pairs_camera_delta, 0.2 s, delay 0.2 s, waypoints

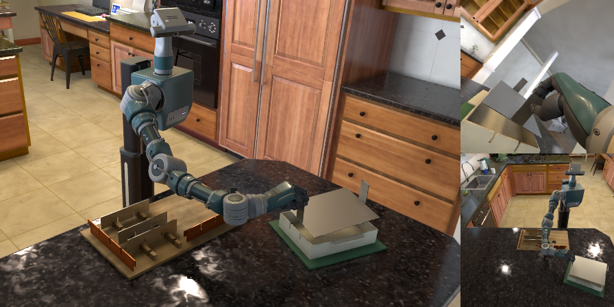R 214 150 1423, 75 43 50, 56 -81 -14, 6, tips 16 33 124, 23 55 125, 5 53 124, -10 43 56, -22 42 51. Base. Camera 1804, 6 -90 -43

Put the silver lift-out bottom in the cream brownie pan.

position x=-2 y=+11 z=+6 rotation rx=+0.2 ry=+0.0 rz=-0.8 grip=-6 thumb thumb_x=+5 thumb_y=+23 thumb_z=-8 index index_x=-2 index_y=-10 index_z=-4 middle middle_x=+0 middle_y=-11 middle_z=-7 ring ring_x=+0 ring_y=-1 ring_z=+0 little little_x=+1 little_y=+0 little_z=+0 | base forward=+0 left=+0 turn_left=+0.0
